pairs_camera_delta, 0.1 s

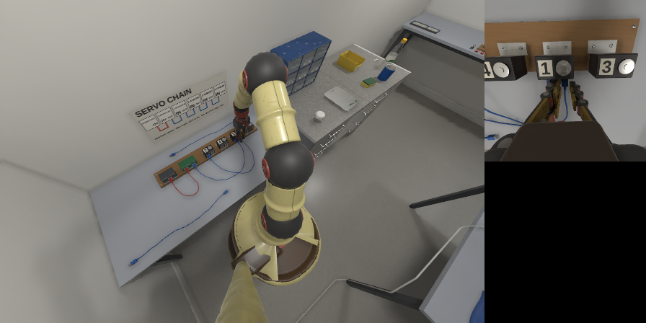R -4 -157 1059, 0 47 88, 79 -54 29, 21. Base. Camera 1728, 0 -47 -88

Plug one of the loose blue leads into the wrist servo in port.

position x=+0 y=-1 z=-5
